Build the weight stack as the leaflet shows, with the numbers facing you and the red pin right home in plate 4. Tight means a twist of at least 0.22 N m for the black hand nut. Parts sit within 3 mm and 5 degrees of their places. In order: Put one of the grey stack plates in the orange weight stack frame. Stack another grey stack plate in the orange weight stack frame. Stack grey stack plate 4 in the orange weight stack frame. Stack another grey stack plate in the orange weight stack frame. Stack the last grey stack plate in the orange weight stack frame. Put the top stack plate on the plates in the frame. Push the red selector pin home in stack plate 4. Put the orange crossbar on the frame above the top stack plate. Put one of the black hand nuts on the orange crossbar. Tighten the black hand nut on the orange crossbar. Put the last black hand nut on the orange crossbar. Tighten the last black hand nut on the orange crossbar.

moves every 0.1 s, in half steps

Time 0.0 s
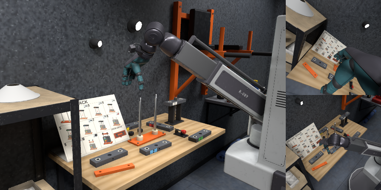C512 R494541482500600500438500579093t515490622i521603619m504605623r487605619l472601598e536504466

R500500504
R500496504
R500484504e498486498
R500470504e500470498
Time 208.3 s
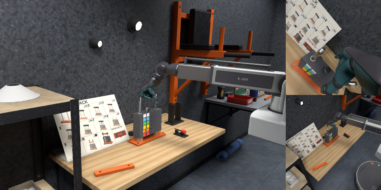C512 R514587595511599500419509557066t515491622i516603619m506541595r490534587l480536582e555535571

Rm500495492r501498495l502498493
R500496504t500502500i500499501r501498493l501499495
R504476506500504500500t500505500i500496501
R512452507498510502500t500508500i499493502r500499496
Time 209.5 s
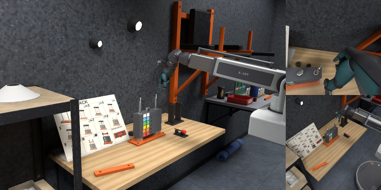C512 R534567610487599491475505597038t515508622i515586623m506536587r491531578l482532570e573522576

R562576539503558522500t500502500
R567590520505556520500t500501500i500497500r500500499
R572598502507552516500t500506500i500491501m500500498r500500497l501500498
R572596490507548512500t500501500i500501500m500501500r500500499l501500500
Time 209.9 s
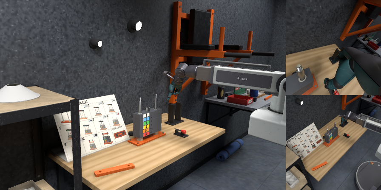C512 R549587616469595505521502598034t515510622i516581623m506536586r491531578l482532570e583540573

R571596482506546508500
R571596478504544506500r500500501
R567596474504542506500l500500501
R563594475506540506500
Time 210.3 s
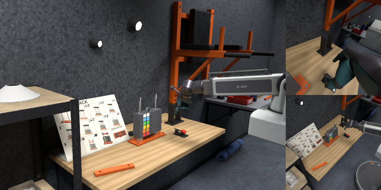C512 R564608612467592520552501585035t515510622i516584623m506537587r491531578l482532570e590558564

R555592477504534504500
R545588482502528502500
R529570488500518500500
R514548495500508500500
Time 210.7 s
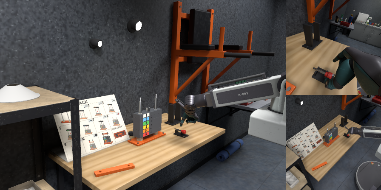C512 R574626608469591529568500573035t515510622i516585623m506537587r491531578l482532570e593574559

R506524500
R502508502
hold
hold
hold
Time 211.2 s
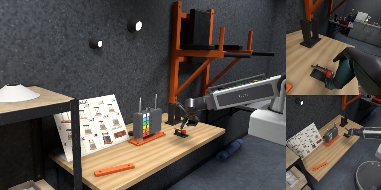C512 R575629608469591529569500572035t515510622i516585623m506537587r491531578l482532570e594576559

R498510502t500503500i500497500
R498524500t500505500i500495500
R498534500
R498538502i499495500
